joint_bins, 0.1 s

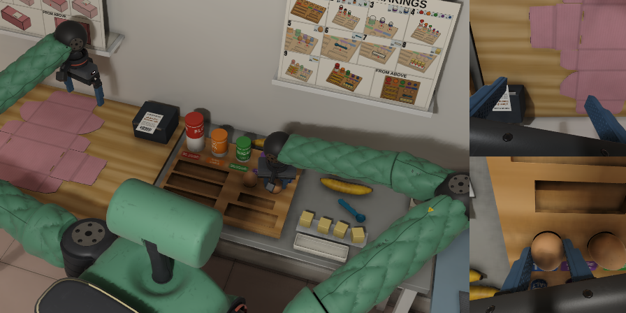R joints 115 29 -111 123 93 -67 64, 621 27 51, 18 9 -98, -47 88 0, 43. L joints 83 95 -53 118 105 -115 27, 481 617 243, 0 0 -100, 0 100 0, 110. Torso joints 461. Camera -393 -442 1359, 58 35 -73, 52 -85 1

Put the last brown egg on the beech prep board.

128 128 128 128 128 128 128 132 128 128 128 128 128 128 128 255 128
